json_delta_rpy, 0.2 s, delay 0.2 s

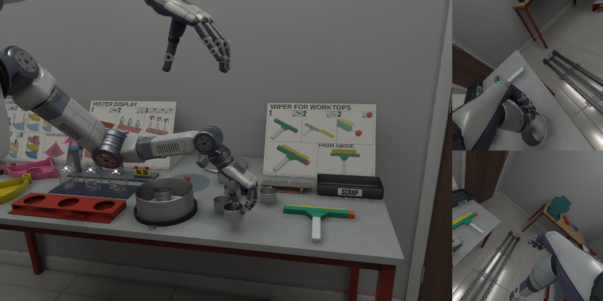R 582 113 507, 0 0 -100, 100 0 0, 96, tips 15 -12 123, 21 106 124, 4 106 125, -13 107 122, -28 104 102. L 628 349 74, -3 1 -100, -99 10 3, 0, tips 15 -39 124, 23 -51 125, 6 -53 125, -10 -40 62, -21 -39 56. Base. Camera 788 -594 583, -20 92 -33, 98 20 -4

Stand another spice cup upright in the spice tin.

{"left": {"position": {"x": -42.1, "y": 12.6, "z": 13.9}, "rotation": {"roll": 0.2, "pitch": 0.3, "yaw": 1.5}, "thumb": {"thumb_x": 0.5, "thumb_y": -4.1, "thumb_z": -1.6}, "index": {"index_x": -0.7, "index_y": 1.7, "index_z": 0.1}, "middle": {"middle_x": 0.2, "middle_y": 1.5, "middle_z": -0.4}, "ring": {"ring_x": 0.1, "ring_y": -0.9, "ring_z": -0.9}, "little": {"little_x": -0.6, "little_y": -0.1, "little_z": -1.4}}}
